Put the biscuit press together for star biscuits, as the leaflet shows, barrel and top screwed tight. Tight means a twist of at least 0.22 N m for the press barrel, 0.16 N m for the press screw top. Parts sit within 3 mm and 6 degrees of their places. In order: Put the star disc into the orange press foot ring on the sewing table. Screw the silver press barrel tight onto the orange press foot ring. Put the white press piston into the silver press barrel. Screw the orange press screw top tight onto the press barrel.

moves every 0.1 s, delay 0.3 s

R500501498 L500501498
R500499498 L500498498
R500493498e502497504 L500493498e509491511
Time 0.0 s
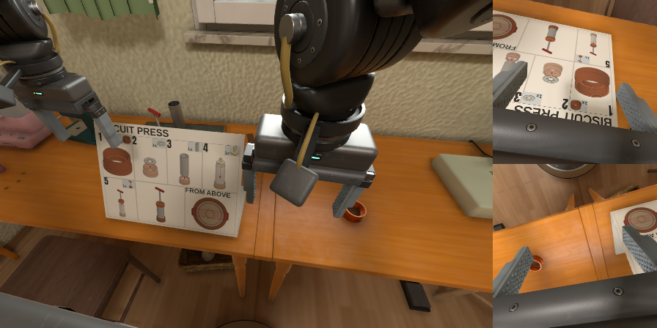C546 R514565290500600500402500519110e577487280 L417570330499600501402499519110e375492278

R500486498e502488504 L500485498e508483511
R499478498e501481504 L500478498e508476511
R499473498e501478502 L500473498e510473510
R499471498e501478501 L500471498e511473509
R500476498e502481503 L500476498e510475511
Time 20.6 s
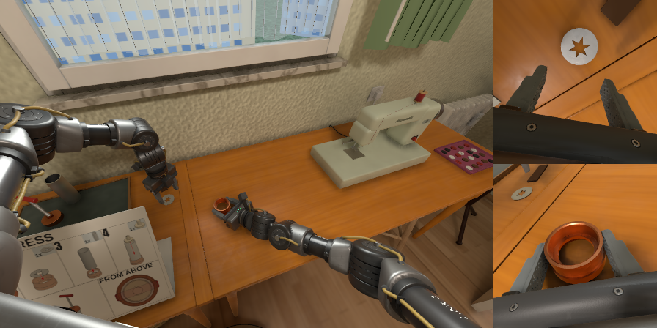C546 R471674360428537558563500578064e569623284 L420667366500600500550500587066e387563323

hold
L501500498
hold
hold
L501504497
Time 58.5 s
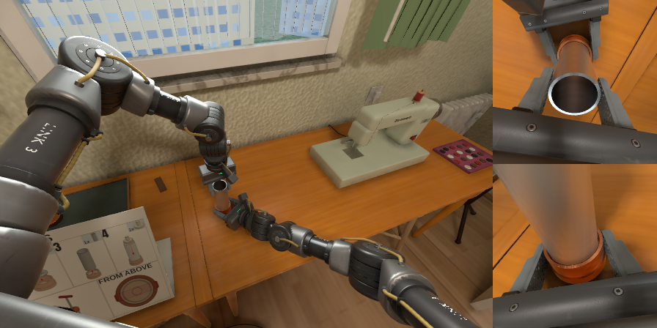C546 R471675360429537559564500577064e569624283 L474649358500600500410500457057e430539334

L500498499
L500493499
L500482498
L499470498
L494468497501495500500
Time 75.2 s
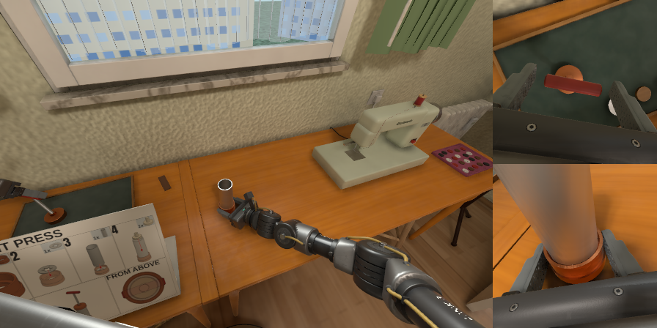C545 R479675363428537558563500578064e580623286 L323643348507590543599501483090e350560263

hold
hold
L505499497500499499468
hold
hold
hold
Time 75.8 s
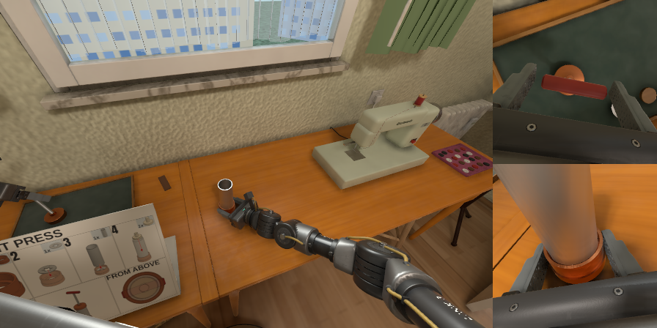C545 R479675363428537558563500578064e580623286 L323646348507590543599501483090e350560264

hold
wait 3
L505496498
L506492498
L510484499
L518479499
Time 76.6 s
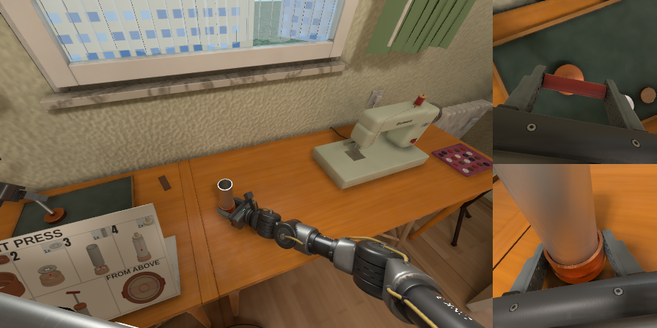C545 R479675363428537558563500578064e580623286 L323646348507590543599500483069e350560263

L534480500
L550487501
L564494502
L571499504
L574501505
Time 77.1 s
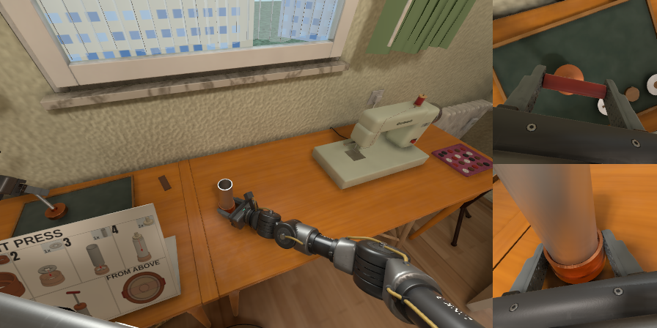C545 R479675363428537558563500578064e580623286 L331638349506590544599501484069e349560260

L573500507499501500500
L572497509
L572492511
L572482511500501499500
L572473510500503499500
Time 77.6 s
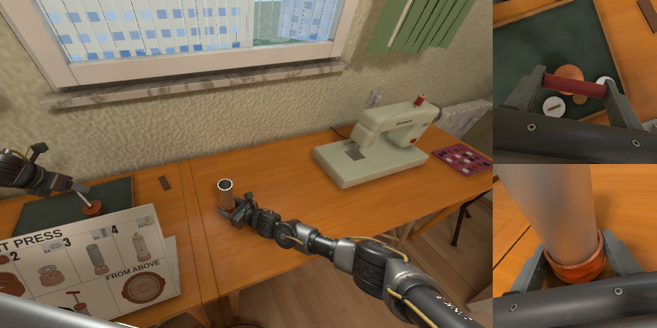C545 R479675363428537558563500578064e580623286 L364638352506590544599501484069e350559262

Re486498503 L574463509500504499500e514485536
L574458507499504500500
L574454506499504500500
L574456503499504500500
L575460501500504500500e529473536
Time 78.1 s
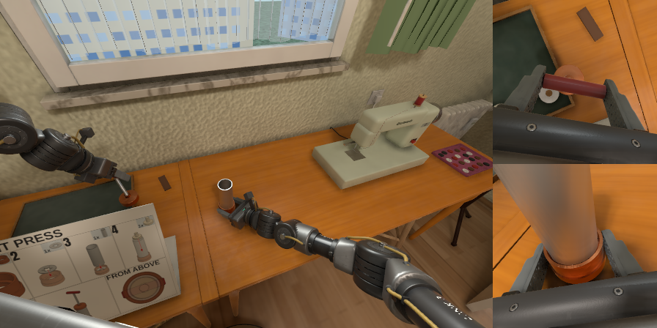C545 R479675363428537558563500578064e580623286 L399626358509589544598500480069e355554281

L575467500500504500500e534473535
L576478498500504500500e536475532
L576488497500504500500e540476530
L575495495500504500500e543482528
L574498495500504500500e544488526
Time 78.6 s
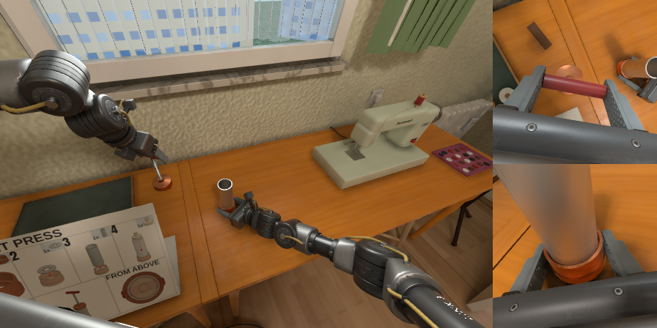C545 R479675363428537558563500578064e579623286 L434607360511590543596500474069e374537306

L569500495500504500500e542495523
L561502496500504499500e539500519
L545504496500504499500e528505514
L527507495e519508510
L507506495
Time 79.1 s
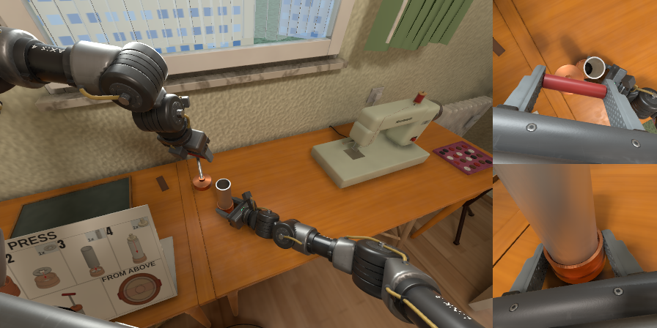C546 R475674362428537558563500578064e573623285 L466605357513590542594501467069e399524322

L498504495
hold
hold
hold
hold
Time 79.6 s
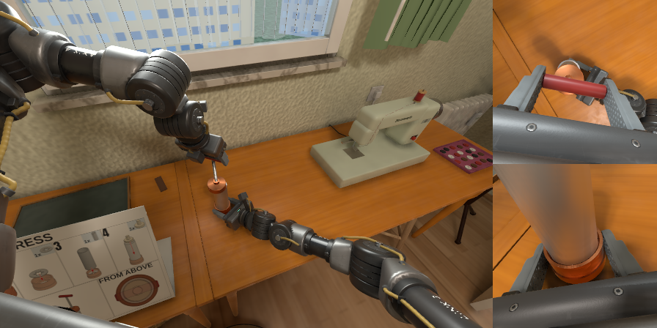C546 R472674360428537558563499578064e571623284 L474607356516590541594500465069e407525326

hold
hold
hold
L498500497
L499500497500501500500
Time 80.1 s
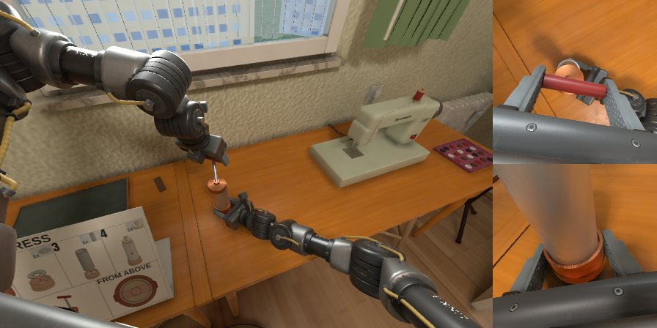C546 R471674360428537558563500578064e569623284 L473607356515590541594501465069e405525325

L500500497
hold
hold
hold
L503500502
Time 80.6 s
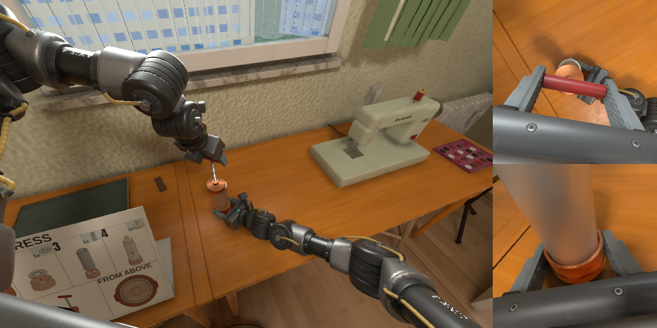C546 R471674360428537558563500578064e569623284 L473607356516590541593500464069e404525325

L504501506
L505504509
L505506508
L504509504
L502510500
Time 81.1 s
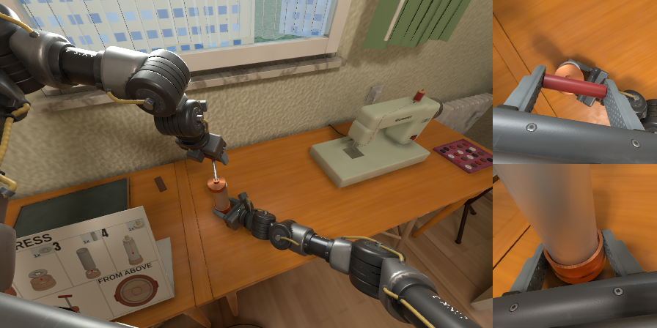C546 R471674360428537558563500578064e569623284 L473608358516590541593500464069e405525325

L501510498
L500507498
L500505498
hold
L501503498
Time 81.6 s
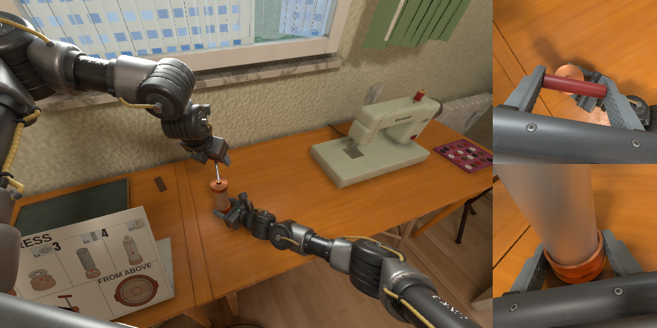C546 R471674360428537558563500578064e569623284 L475612360516590541593500464069e406529327

L501503498500500501521
hold
hold
hold
L501500498499500500500
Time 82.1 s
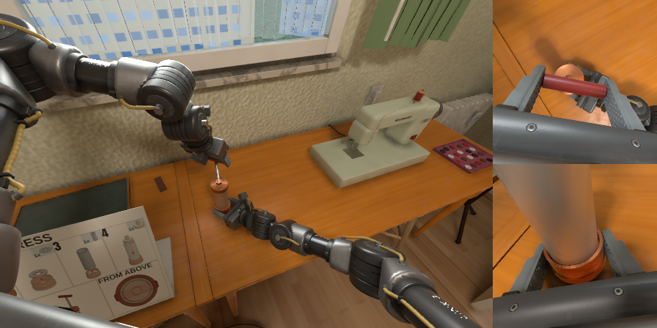C546 R471674360428537558563500578064e569623284 L474613360516590541593500464078e406530327

L500500498494500502500
L499501497488499505500
L499502496480499508500e525496506
L500502494474499510500e538488506
L501500494475493508500e541490506
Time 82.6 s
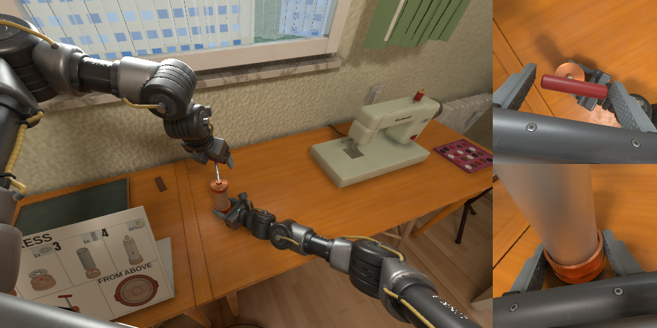C546 R471674360428538558563500578064e569623284 L474613360514592537593500464090e407530328

L501499495481484506500e537493504
L500500496489468503500e526500504
L499500498496452501500e516502503
L499500498500442500500e510502502
L499501498501440500500
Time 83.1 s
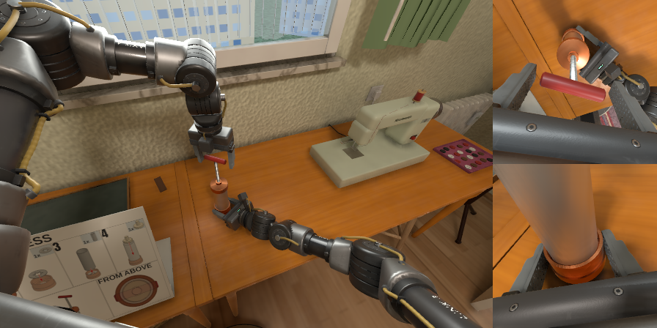C546 R471674360428537558563500578064e569623284 L474614358500600502598500478090e419524329

L500500498500439500500e509502502
L501501498500439500500
L501500498500439500500e510501502
L500501497500438500500e509504503
L500500498500439500500
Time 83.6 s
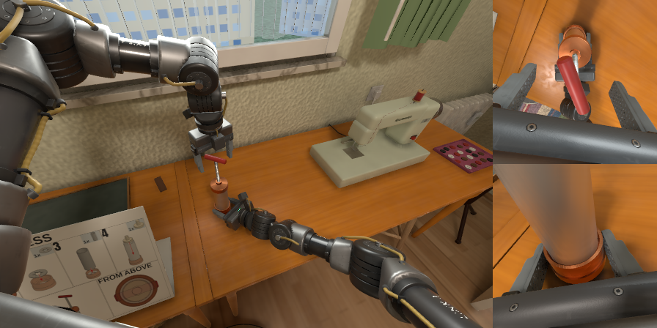C546 R471674360428538558563500578064e569623284 L474614358500600500573500569090e421524329

L500501498500439500500e509505503
L500501498500438500500
L501500498500439500500e510502502
L501500497500440500500e510502502
L500500498500443500500
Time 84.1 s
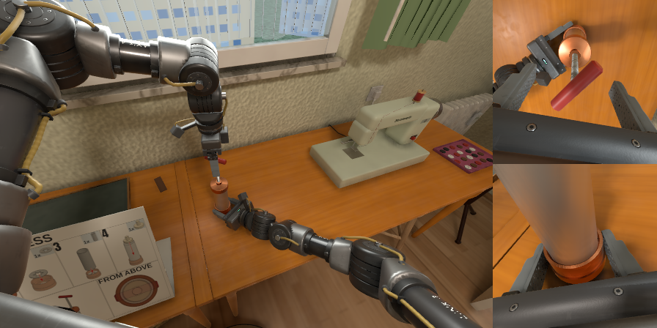C546 R471675360428538558563500578064e569623284 L474614358500600500477500597090e421524329

L500501498500457500500
L500501498500472500500
L501501498500487500500
L500501497500495500474
hold
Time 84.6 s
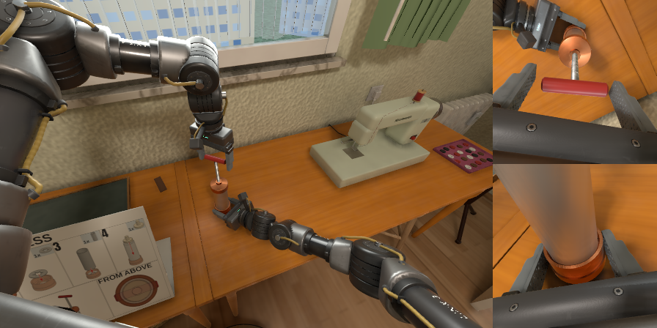C546 R471674360428538558563500578064e569623284 L474614358500600500410500543090e420525329

hold
hold
hold
hold
L501500498500500500493
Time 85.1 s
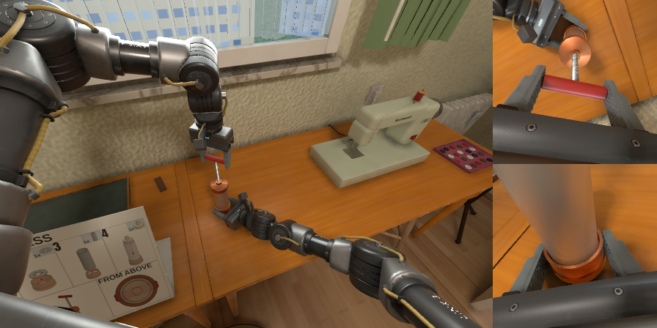C546 R471674360428537558563500578064e569623284 L474614358500600500407500536069e420526329

L501500498500500500504
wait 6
L502501498
L503501499
hold
hold
L502501498
hold
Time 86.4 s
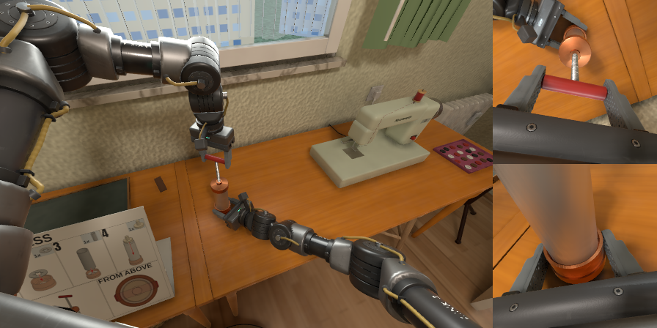C546 R472674360428537558563500578064e569623284 L474614358499600500407499536069e421526330

L502501498500502499500
L501501498500520499500
L501501498500544499500e510496500
L501501498500560499500
L502501498500565500500
L502501498500565500500e514493499
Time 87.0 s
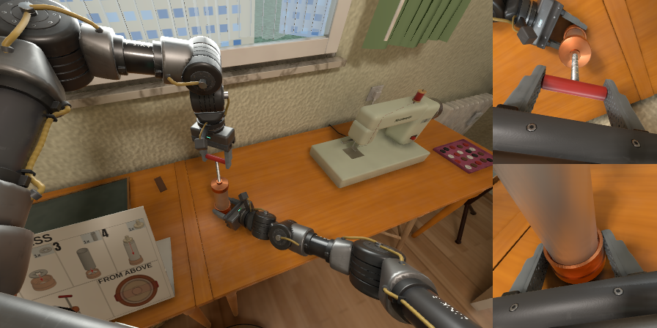C546 R471674360428537558563501578064e569623284 L474614359499600500410499544069e422525330

L501501498500565500500
L500501498500565500500e514491498
L500501498500565500500
L500501499500565500500e511501501
L501501499501566500500
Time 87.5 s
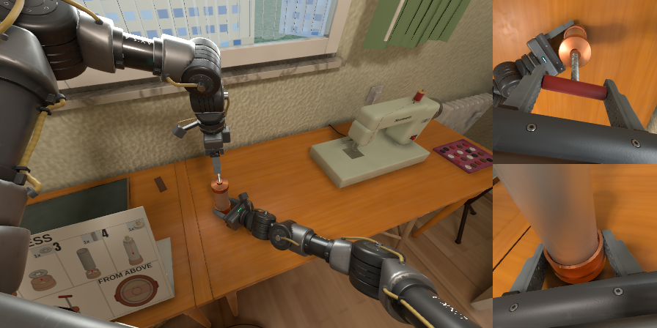C546 R471674360427537558563501578064e569623283 L475614358500600500495500600069e424519328

L501501499501566500500e507508504
L501501499501566499500
L501501499500564499500e505508504
L501501499500565499500e505507504
L501501498500565499500e505508504
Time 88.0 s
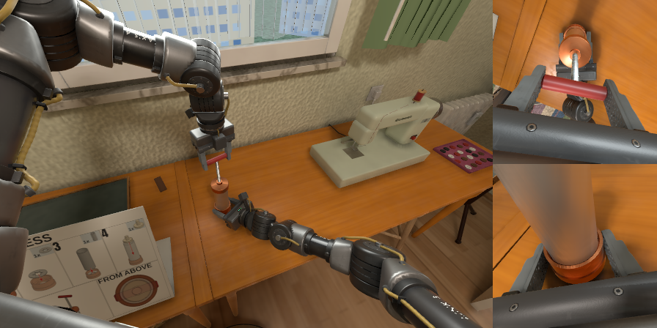C546 R471674360428537558563500578064e569623284 L474614358499600499588501548069e426516326

L501501498500565498500
L501501498500565499500e505507503
L501501498500566499500
L501501499500565499500e504508504
L501501499499566499500e506507504
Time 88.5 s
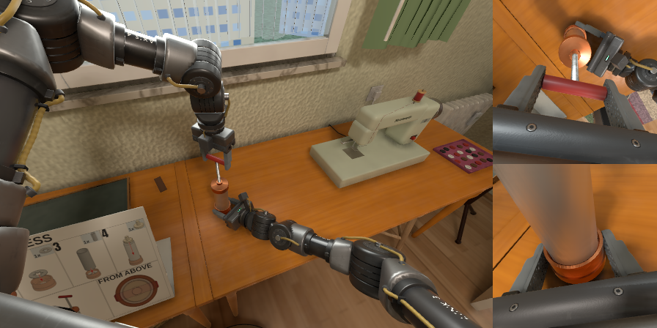C546 R471674360428537558563500578064e569623284 L474614358499600500583501444069e426516327

L501501498500565500500e506509505
L501501498500565500500
L500501498500565500500e507506503
L500501499500563500500
L500501499500545499500
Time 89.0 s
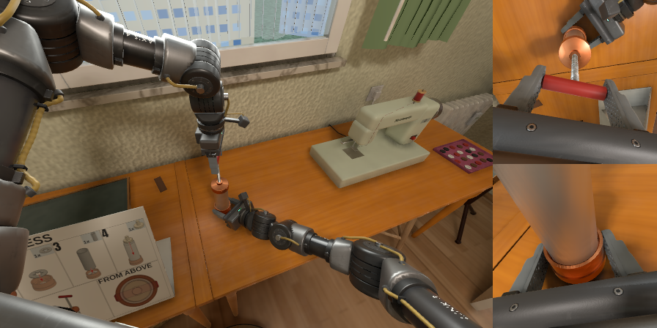C546 R471674360428537558563501578064e569623284 L475614358499600500485500401069e425517327

L501501499501521499517
L501501498501505500500
hold
L501501499
L500501498500498499500
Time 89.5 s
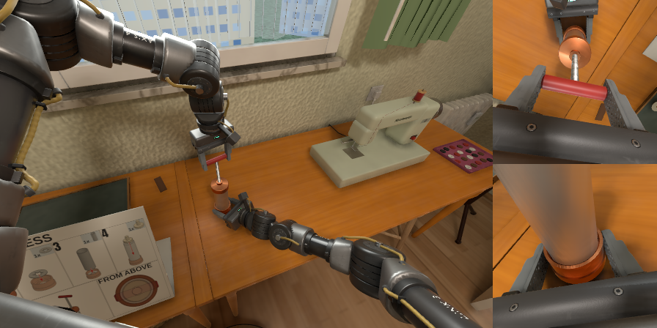C546 R471674360428537558563500578064e569623284 L474614358500600499416499446069e426516326

L500500498500482499500
L500500498500461500500
L500500498501447500500
L500501498500443500500
L500501497500443500500
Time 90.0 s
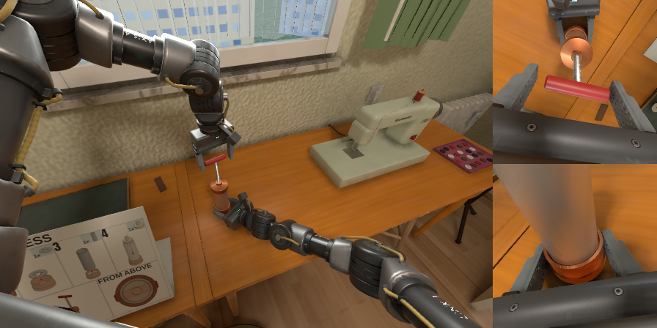C546 R471674360428538558563500578064e569623284 L474614358500600500421500439086e425516326

L500501498500442500500
L500501497500443501500
L501501498500443501500e507514506
L501501498500443500500e508508504
L501500498500443500500e509503502
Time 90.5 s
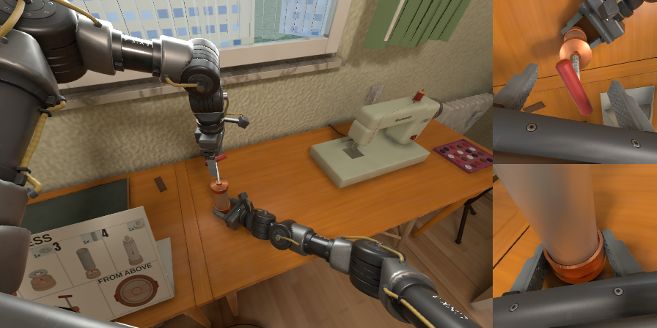C546 R471674360428538558563500578064e569623284 L475614359500600500502500400086e422522329

L500500497500442500500
L500500498500442500500e509505503
L500501498500442500500e509504503
L500501498500442501500
L500501497500443501500e510503502
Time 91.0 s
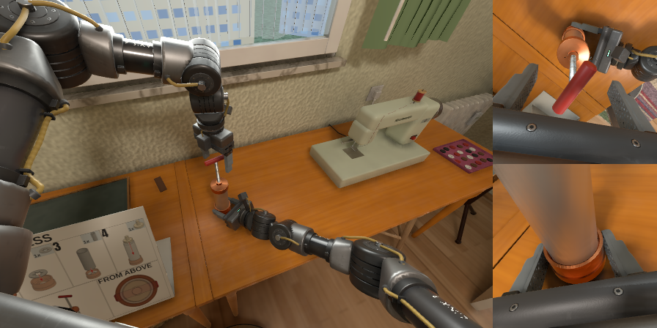C546 R471674360428538558563500578064e569623284 L475614359500600500584500446086e422524329

L500501498500444500500
L501500498501460500500
L500500498500481500478
hold
hold
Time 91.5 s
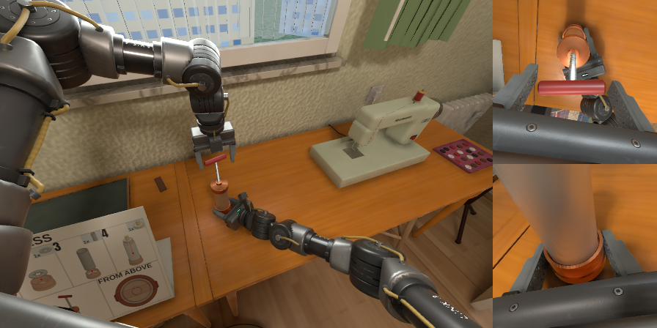C546 R471674360428538558563500578064e569623284 L475614359500600500592500540086e422524329

hold
L501501498
hold
L501501498500500500493
L501501498500500500504
hold
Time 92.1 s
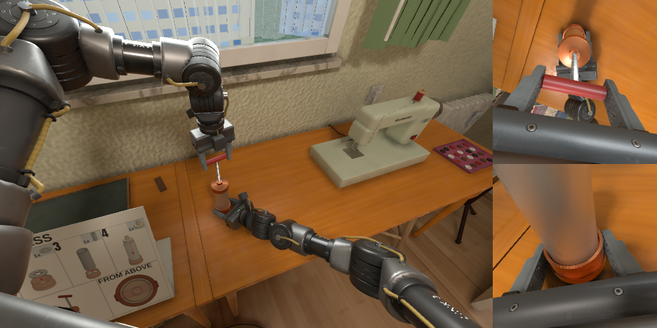C546 R471674360428537558563500578064e569623284 L474614359500600500584500555069e421525330

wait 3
L500501498500525500500
L500501498500550500500e511493499
L499501498500564500500
L499501498501565500500
L499501498501565500500
L499501498501566500500e514492498
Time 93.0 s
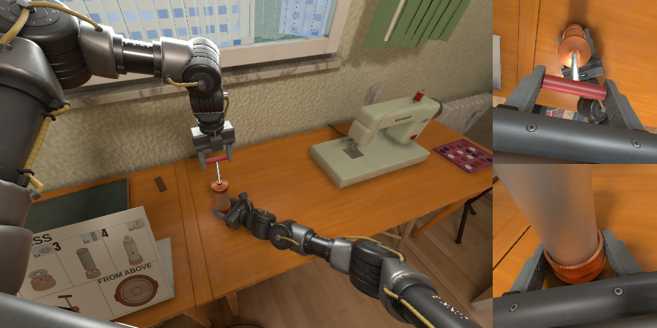C546 R471674360428537558563500578064e569623284 L474614358500600500597500526069e422524329

L499501499500566500500
L500501499500565500500e512501502
L500501499501565501500
L500501499501565500500e508507504
L500501499501566500500
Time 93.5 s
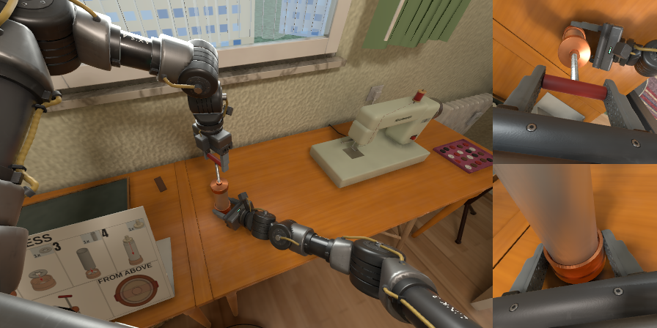C546 R471674360428538558563500578064e569623284 L474614358500600500566500425069e424517327

L500501499501565500500e507508504
L501501499501564500500
L501501499501561500500
L501501499501541499500
L500501498501518499517
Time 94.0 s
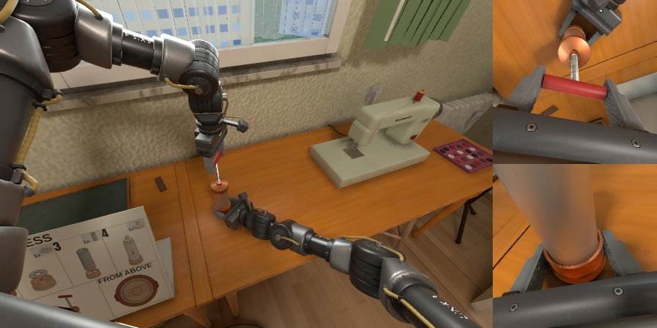C546 R471674360428538558563500578064e569623284 L474615358500600499462499407069e425517327

hold
hold
L501500498
L501500498500496500500
L501500498500476500500
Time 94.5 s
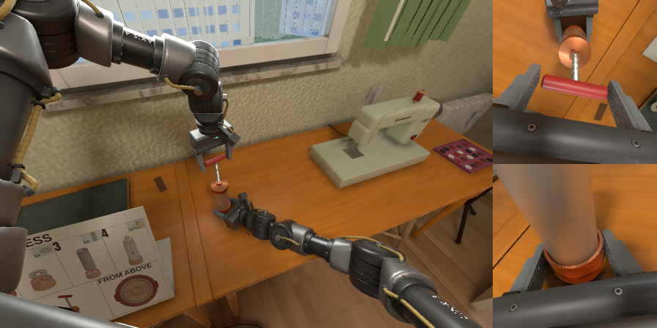C546 R471674360428537558563500578064e569623284 L474615358499600500417499444086e426515326

L500501498500454500500
L499501498500440500500
L499501498500437500500
L500501498500437500500
L501501498500437501500
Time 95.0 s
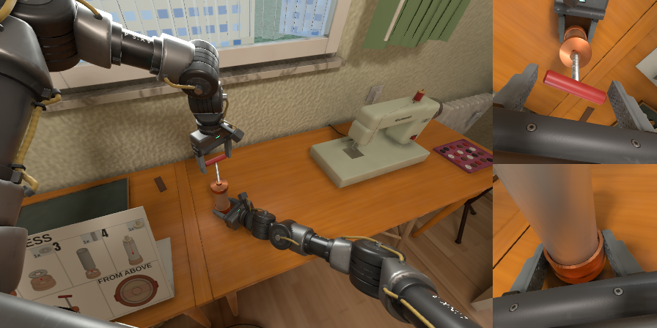C546 R471674360428537558563500578064e569623284 L474615358500600500438500422086e424517327

L501501497500438501500
L501501497500437501500e506514506
L500501498501437500500e506508504
L500500498501438500500e508503502
L500500498500438500500
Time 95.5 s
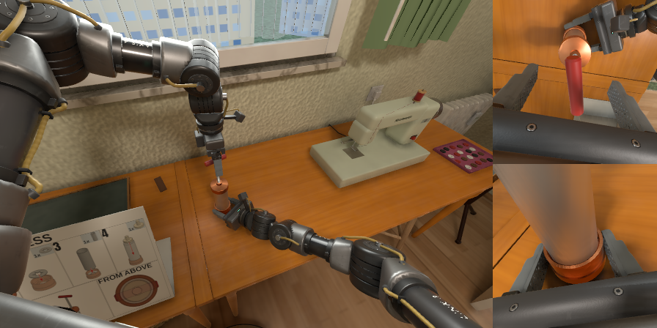C546 R471674360428538558563500578064e569623284 L474615358500600500539500408086e422524329

L500500498500437500500e509503502
L500501498500437500500
L500500498500438500500e510501502
L500501497500437500500e509504503
L500500498500437500500e510504503
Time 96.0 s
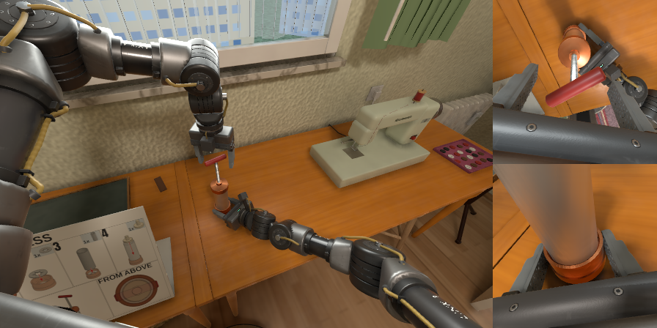C546 R471674360428538558563500578064e569623284 L474615359500600500600500490086e421525329

L501501497500437500500e509505503
L500501498500437500500
L500501498500437500500e510502502
L500501498500437500500
L501500498500438500500e511499501
